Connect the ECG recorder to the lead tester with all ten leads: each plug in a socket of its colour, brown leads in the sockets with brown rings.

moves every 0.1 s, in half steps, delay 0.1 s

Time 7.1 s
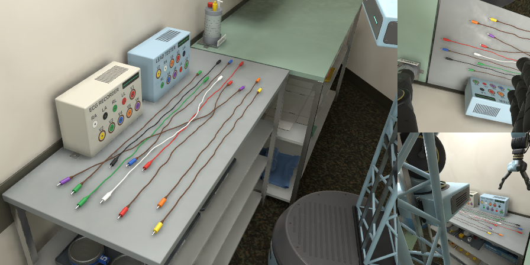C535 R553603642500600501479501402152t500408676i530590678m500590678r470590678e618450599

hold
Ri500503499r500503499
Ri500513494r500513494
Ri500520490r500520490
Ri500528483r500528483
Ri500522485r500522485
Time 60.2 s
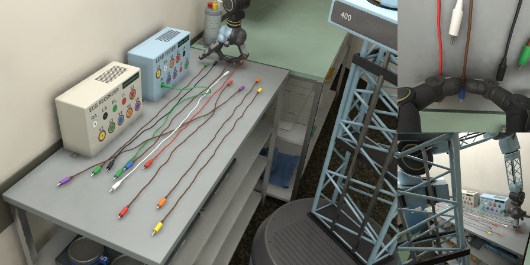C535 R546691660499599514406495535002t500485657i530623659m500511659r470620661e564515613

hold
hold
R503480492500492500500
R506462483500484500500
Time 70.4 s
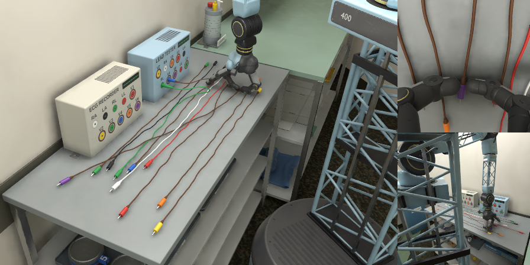C535 R553696605502599513412495548006t500483656i530623658m500513659r470624658e545512592

Ri500496504
hold
hold
R498506500i500499500r500499501
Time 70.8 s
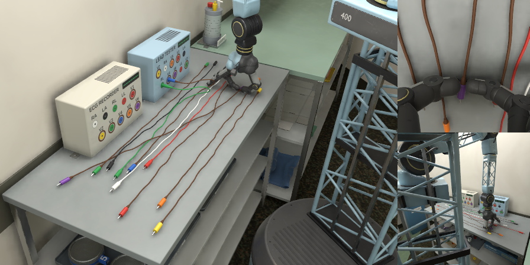C535 R553696605502599513412495548006t500483656i530620661m500513659r470622660e545512592

R498502500i500501499
R498498500i500499500
R500490500t500502500i500498502
R500482500
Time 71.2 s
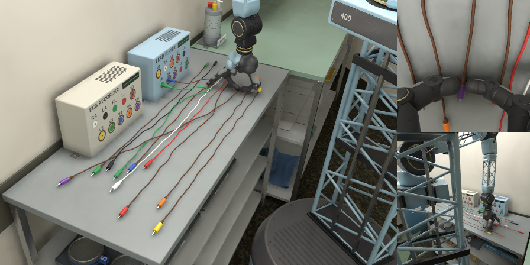C535 R553695606501599513412495548006t500483657i530619661m500512659r470621660e546512592

R500478500m500496499
R500478500i500499500
Rt500503499i500501499r500499501
R500494500i500499500m500496498
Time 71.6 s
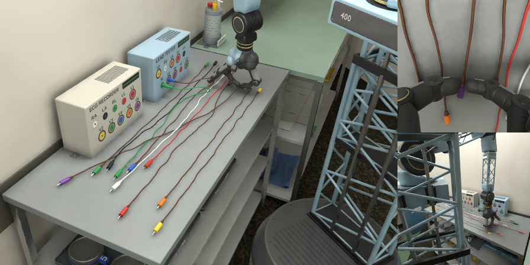C535 R553691606501599513412495548005t500483657i530617663m500512660r470621660e546508591

Ri500498502
Rt500503499i500497503m500495498r500499501
Rt500504499i500507494m500494497r500506494
Ri500509492
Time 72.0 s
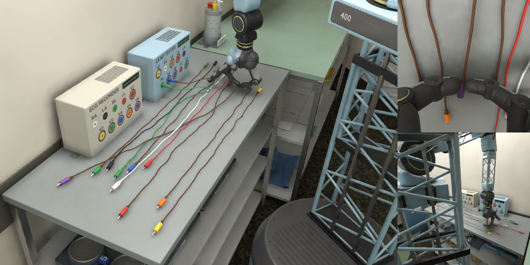C535 R553691606501599513412495548005t500484657i530618663m500512660r470620661e546508590

hold
Rr500506495
hold
Rr500504496
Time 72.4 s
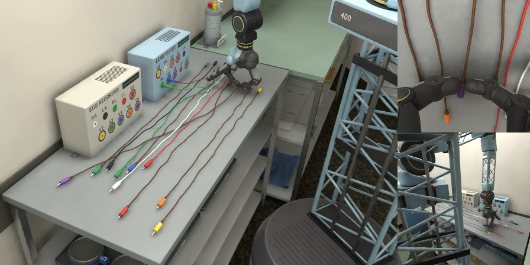C535 R553691606501599513412495548004t500484658i530623659m500512660r470624658e546508590

hold
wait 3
Ri500500499r500496503
Rt500508496i500497503m500488494r500493506
Rt500511494i500493506m500483490r500493506
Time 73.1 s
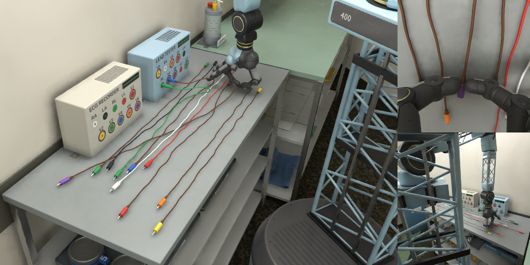C535 R553691606501599513412495548004t500484658i530623659m500512660r470625656e546508590

Ri500492506r500492506
Rt500511494i500491506m500483490r500492506
Ri500493505r500492506
Ri500492505r500492505
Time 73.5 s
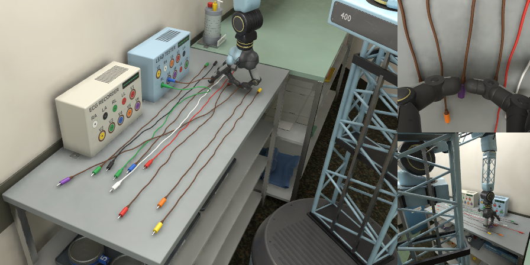C535 R553691606501599513412495548003t500485658i530613667m500511660r470616664e546508590

Ri500492505r500492505
Rr500492505
Rt500512493i500494503r500492505
Ri500495502r500492504
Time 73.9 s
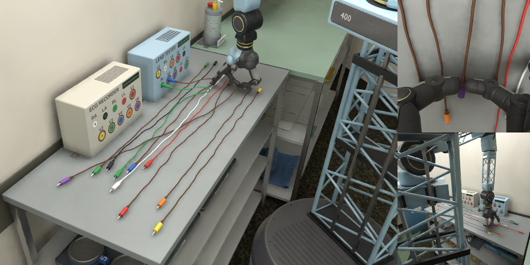C535 R553691606501599513412495548003t500485658i530604672m500511660r470606670e546508590

Ri500496502r500491504
Ri500495502m500482489r500493503
hold
hold
